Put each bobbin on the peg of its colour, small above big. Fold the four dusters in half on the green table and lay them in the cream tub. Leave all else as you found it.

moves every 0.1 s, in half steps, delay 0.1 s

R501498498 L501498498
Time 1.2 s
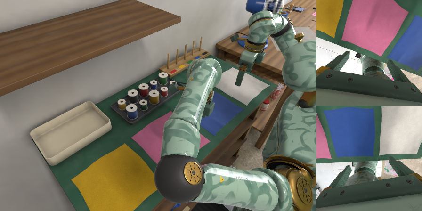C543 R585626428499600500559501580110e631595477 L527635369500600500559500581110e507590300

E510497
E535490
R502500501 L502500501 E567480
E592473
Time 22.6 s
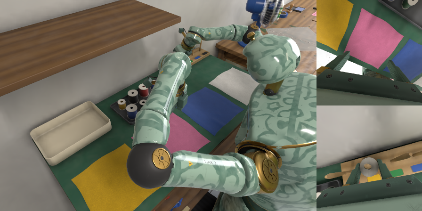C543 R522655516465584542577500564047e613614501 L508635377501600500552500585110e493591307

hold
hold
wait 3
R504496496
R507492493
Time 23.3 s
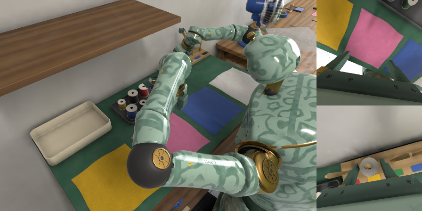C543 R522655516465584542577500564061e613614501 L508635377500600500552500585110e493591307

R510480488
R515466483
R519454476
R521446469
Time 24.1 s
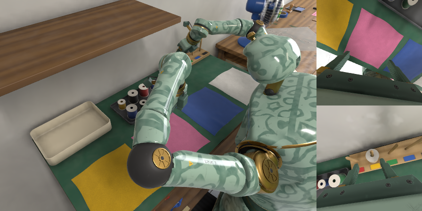C543 R526642504464584541575500566061e614607500 L508635377500600500552500585110e493591307

R457500425499486499500
R455502424499486499500
R455500424500486500500
R455500427500486500500
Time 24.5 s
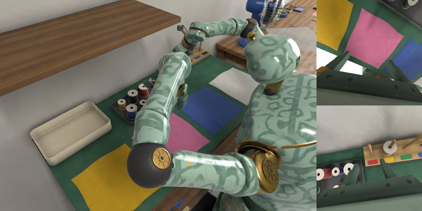C543 R517642489460584537568500573061e604605497 L508635377500600500552500585110e493591307

R457500425499486501500
R457502425499486501500
R457500425500486500500
R455500427500486500500
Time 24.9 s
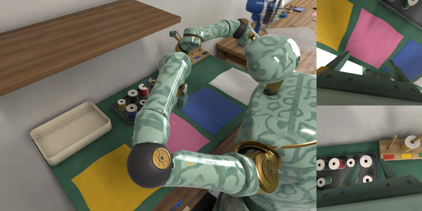C543 R508642474457584533561500580061e592603492 L508635377500600500552500585110e493591307

R457500425500484500500
R457500425500484503500
R457500425500486503500
R457500425500486500500
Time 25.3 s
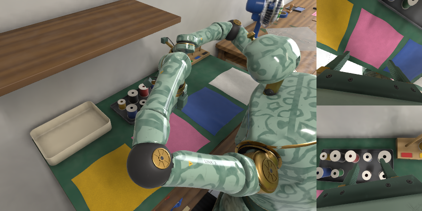C543 R498642458454584529552500586061e581602485 L508635377500600500552500585110e493591307

R457500425500486500500
R457500425499486501500e449508455
R458500427499486501500e452512455
R457498425500486500500
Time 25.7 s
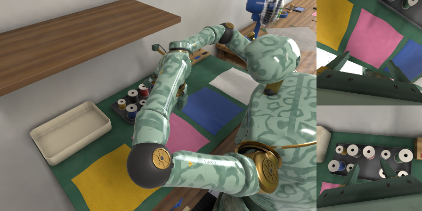C543 R489642443451584524543500590061e570602476 L508635377500600500552500585110e493591307

R457498425501486501500
R457498425500484503500
R457502425499484501500
R458504427499484501500
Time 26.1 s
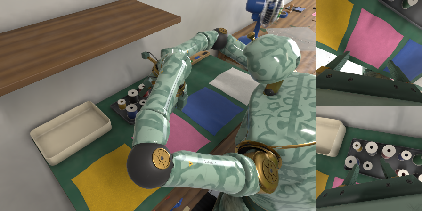C543 R480643428449584519534499594061e561603464 L508635377500600500552500585110e493591307

R461518435500486500500
R466534450500490500500
R474552472
R480558491
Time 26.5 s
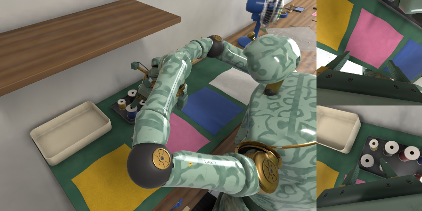C543 R471647414448584514525500597061e554606453 L508635377500600500552500585110e493591307

R484554504500500503500
R486542505e493536501
R490526504
R493514501
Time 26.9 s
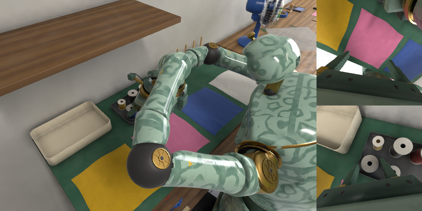C543 R467658414447584513525500597061e552613452 L508635377500600500552500585110e493591307

R497506500
hold
hold
hold
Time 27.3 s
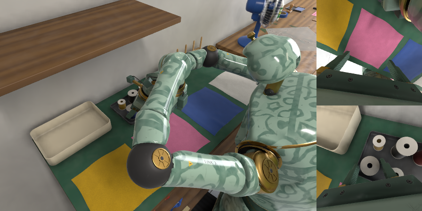C543 R466660414447584513525500597061e551615451 L508635377501600500552500585110e493591307

R498494504500500500496
R498492507
hold
R501496501500500500496
hold
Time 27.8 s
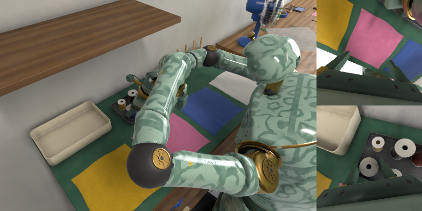C543 R466659415447584513524500597057e551615451 L508635377501600500552500585110e493591307

R500498500500500500496
hold
R501498499500500500496
R501498499
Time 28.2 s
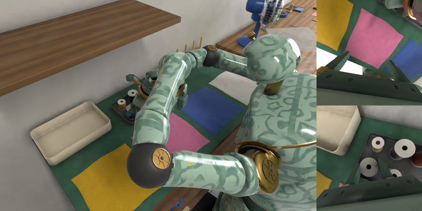C543 R465659415447584513524500597049e551615451 L508635377501600500552500585110e493591307

R501498499500500500496
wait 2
R500488500
R500476500
R503456500
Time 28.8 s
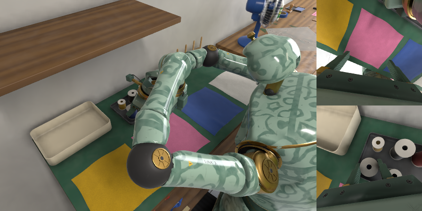C543 R465659415447584513524500597047e551615451 L508635377501600500552500585110e493591307

R503438500
R505422509
R511418517500502500500
R527436540500508500500
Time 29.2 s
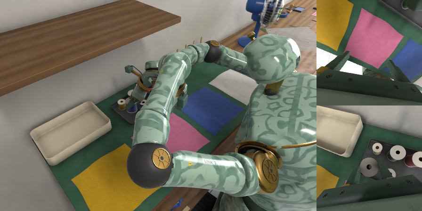C543 R466647416447584513524500597047e553608450 L508635377501600500552500585110e493591307

R543460563500512500500
R552478578500514500500e540486572
R553482582500516500500
R554486581501516499500
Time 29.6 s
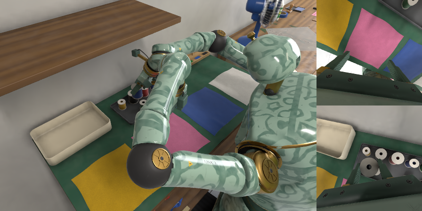C543 R473637427448584517531500595047e559601460 L508635377501600500552500585110e493591307

R553486579501514499500
R554486581501514499500
R553486582499516499500
R553484579500516500500
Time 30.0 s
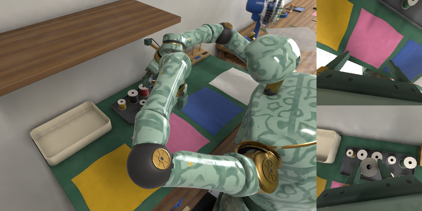C543 R484634443450584522541500591047e569599473 L508635377501600500552500585110e493591307

R553484579500514500500e552498547
R553484579501514499500e554502545
R553484579500514497500e555500541
R553484579500514500500e560496537
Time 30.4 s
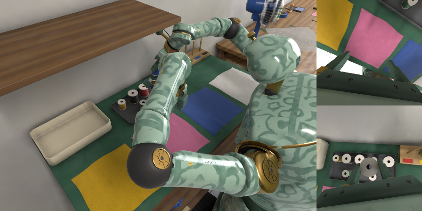C543 R495631460452584527550500587047e581598483 L508635377501600500552500585110e493591307

R554482578500514500500
R554486578500516500500
R553488579501516499500
R553492579501516499500
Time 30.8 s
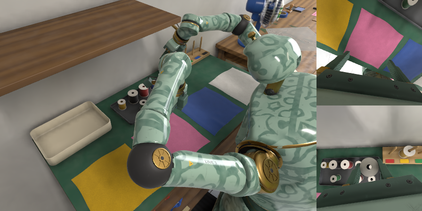C543 R506628477455584532558501581047e593597490 L508635377501600500552500585110e493591307

R554494578500514500500
R554496578500514500500
R553498579500514500500
R554500581501516499500
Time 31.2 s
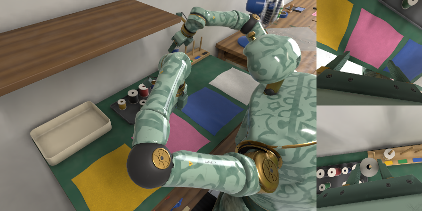C543 R517627493459584536567501575047e605599495 L508635377501600500552500585110e493591307

R554498581500516500500
R554500578500514500500
R554500578500514500500
R554500578501516499500
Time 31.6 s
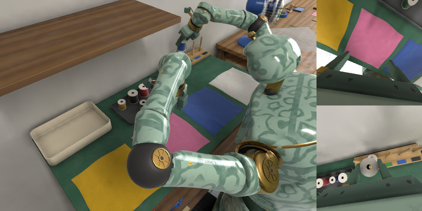C543 R528628510463584540574501567047e616601498 L508635377501600500552500585110e493591307

R553500579501516499500
R554500578500514500500
R554500578501514501500
R550498571503514500500
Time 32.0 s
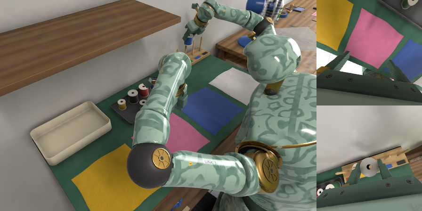C543 R539628526468584543581500559047e625604500 L508635377501600500552500585110e493591307

R542498559501512499500
R530498543500508500500
R519500526500506500500
R510498513
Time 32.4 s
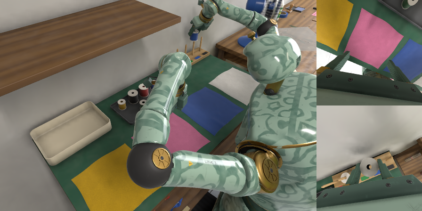C543 R548628539471584546585500552047e630606500 L508635377501600500552500585110e493591307

hold
R501498499
hold
hold
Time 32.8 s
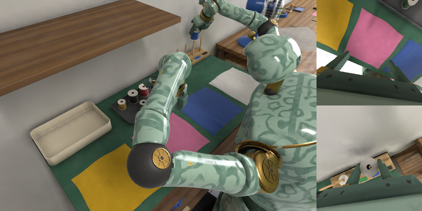C543 R549629541472584547586500551047e630606500 L508635377500600500552500585110e493591307

R500502497
R500506497
R500508497
R501510499
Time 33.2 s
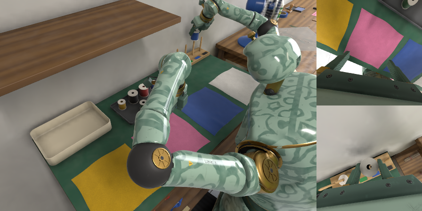C543 R549629541472584547586500551047e630607500 L508635377500600500552500585110e493591307

R501510499
R501510499
R500510497
R500510497
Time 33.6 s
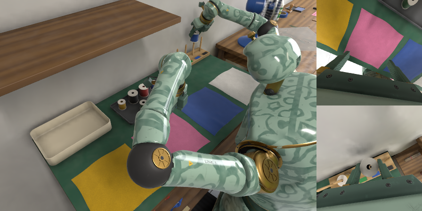C543 R549632541472584547586500551047e631608501 L508635377500600500552500585110e493591307

R501510499
R501510499
R501510499
R501510499
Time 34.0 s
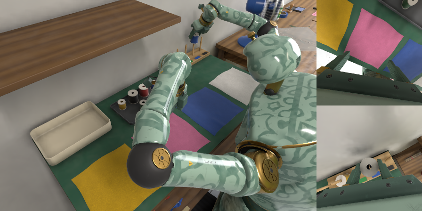C543 R549634540472584547586500551047e631609501 L508635377500600500552500585110e493591307

R501512499
R501512499
R501510499
R501508499
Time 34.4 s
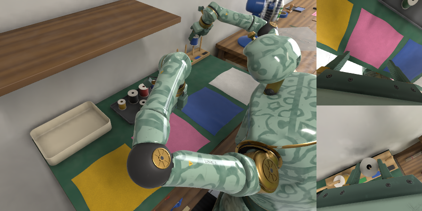C543 R549637540472584547586500551047e632610501 L508635377500600500552500585110e493591307

R501510499
R501510499
R501510499
R501510499
